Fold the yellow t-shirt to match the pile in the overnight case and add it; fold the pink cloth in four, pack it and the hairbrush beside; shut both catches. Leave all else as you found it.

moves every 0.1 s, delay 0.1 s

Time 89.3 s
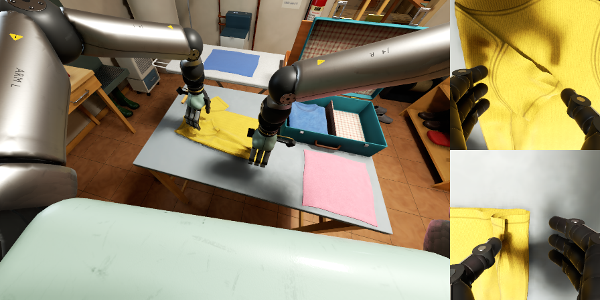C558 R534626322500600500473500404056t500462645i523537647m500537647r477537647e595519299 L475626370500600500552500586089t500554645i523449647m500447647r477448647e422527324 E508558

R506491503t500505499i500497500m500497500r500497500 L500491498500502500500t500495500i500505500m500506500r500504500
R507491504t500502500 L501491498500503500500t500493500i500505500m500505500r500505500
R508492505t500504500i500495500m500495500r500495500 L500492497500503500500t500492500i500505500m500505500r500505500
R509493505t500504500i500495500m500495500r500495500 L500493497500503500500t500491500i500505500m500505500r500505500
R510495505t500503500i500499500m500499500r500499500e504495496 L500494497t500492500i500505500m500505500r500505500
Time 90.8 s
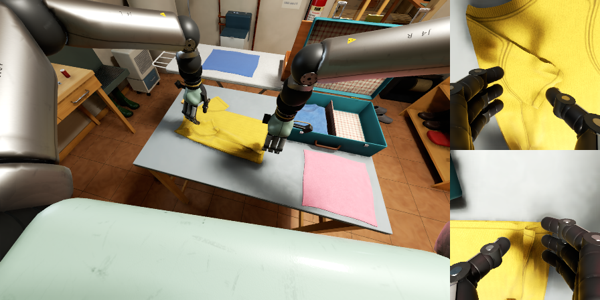C558 R546620330499600500473500404036t500473644i523527646m500527646r477527646e603515293 L474620368501600501561499579051t500535645i523467647m500466647r477466647e420523322 E508558

Rt500501500
Rt500499500i500499500m500499500r500499500 Lm500501500 B503504497
B508513490
B516525480
R498500502i500499500 B524535472
B529543466
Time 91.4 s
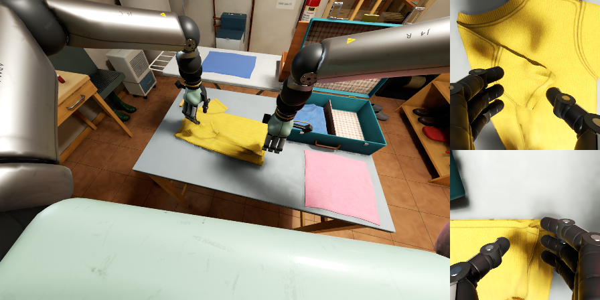C558 R546620331499600500473500404036t500472644i523527646m500526646r477527646e602515294 L473619369500600501561499579050t500535645i523467647m500467647r477467647e419523321 E508558

R498500501 B533548461
B535550459
B534550459
L501499498 B531546462
B528540467
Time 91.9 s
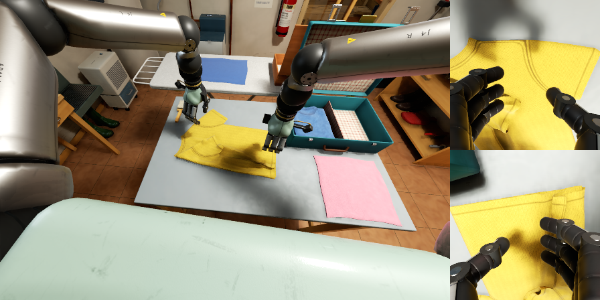C558 R547620330500600500473500404036t500472644i523526646m500526646r477526646e604515292 L474620368501600500561499579050t500535645i523467647m500467647r477467647e421523319 E508558

B522532474
B514521483
B506510491
hold
hold
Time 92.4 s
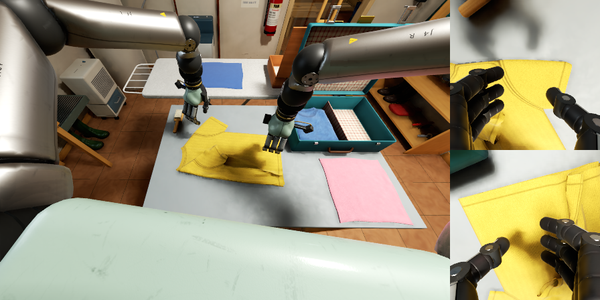C558 R547620330500600500473500404036t500472644i523526646m500526646r477526646e604515292 L475620367501600500561499579050t500535645i523467647m500467647r477467647e421523321 E508558

hold
hold
hold
hold
hold
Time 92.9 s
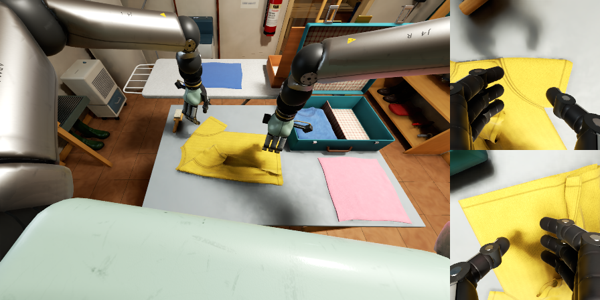C558 R547620330500600500473500404036t500472644i523526646m500526646r477526646e603515293 L474620368501600500561499579050t500535645i523467647m500467647r477467647e420523322 E508558

hold
hold
R501501501 L502501500t500499500
R502503504500499500500 L503503501t500498500i500502500m500502500r500502500
R504505507500498500500 L506504502t500497500
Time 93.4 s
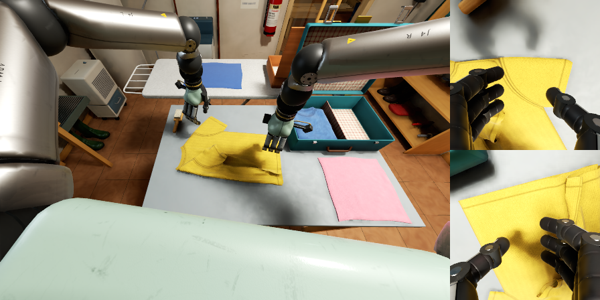C558 R547620331499600500473500404036t500472644i523526646m500526646r477526646e603515293 L475620368501600500561499579050t500535645i523467647m500467647r477467647e420523322 E508558

R505506509500498500500t500501500m500499500r500499500 L508505503t500499500i500501500m500501500r500501500
R505507511500497500500t500502500i500499500 L510507503t500498500i500501500m500501500r500501500
R506508513500497500500t500500501 L511509504t500494499i500503500m500503500r500503500
R507509513500497500500t500502500m500499500r500499500 L511509504t500499500i500501500m500501500r500501500
R507510513501496500500t500500501 L511508504500501500500t500496500i500502500m500502500r500502500
